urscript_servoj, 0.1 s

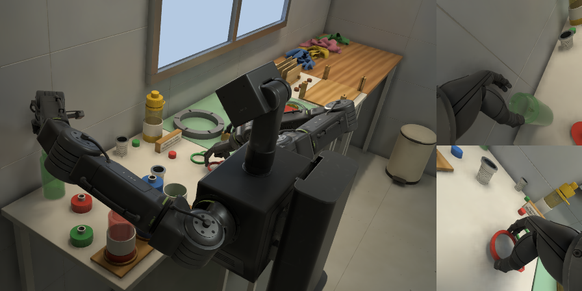R joints 64 110 -89 130 67 -30 21, 355 -404 832, 1 -1 -100, 98 20 1, 61, tips 13 4 104, 20 77 105, 5 78 105, -8 34 52, -17 33 47. L joints 111 13 -118 57 113 -46 9, 688 42 990, 0 1 -100, -87 50 0, 60, tips 13 -3 105, 20 -75 105, 5 -76 105, -9 -34 55, -18 -32 50. Torso joints 635. Base. Camera -254 817 1736, 39 -77 -51, -85 -52 13
servoj([1.1109, 1.9119, -1.5464, 2.2754, 1.1637, -0.5322, 0.3662]) # right
rq_move(62) # right
set_thumb([0.013, 0.004, 0.104]) # right
set_index([0.020, 0.077, 0.105]) # right
set_middle([0.005, 0.078, 0.105]) # right
set_ring([-0.008, 0.034, 0.052]) # right
set_little([-0.017, 0.033, 0.047]) # right
servoj([1.9307, 0.2342, -2.0582, 0.9974, 1.9774, -0.8082, 0.1648]) # left
rq_move(66) # left
set_thumb([0.013, -0.003, 0.105]) # left
set_index([0.020, -0.075, 0.105]) # left
set_middle([0.005, -0.076, 0.105]) # left
set_ring([-0.009, -0.034, 0.055]) # left
set_little([-0.018, -0.032, 0.050]) # left
set_torso([0.635])
set_base([0.000, 0.000, 0.0000])

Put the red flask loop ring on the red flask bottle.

servoj([1.1624, 1.8496, -1.4068, 2.3377, 1.3230, -0.6916, 0.2549]) # right
rq_move(109) # right
set_thumb([0.014, 0.024, 0.102]) # right
set_index([0.019, 0.066, 0.105]) # right
set_middle([0.005, 0.068, 0.104]) # right
set_ring([-0.008, 0.034, 0.050]) # right
set_little([-0.017, 0.033, 0.046]) # right
servoj([1.9287, 0.2337, -2.0586, 0.9958, 1.9772, -0.8070, 0.1640]) # left
set_index([0.020, -0.076, 0.105]) # left
set_middle([0.006, -0.076, 0.105]) # left
set_base([0.000, 0.000, 0.0001])
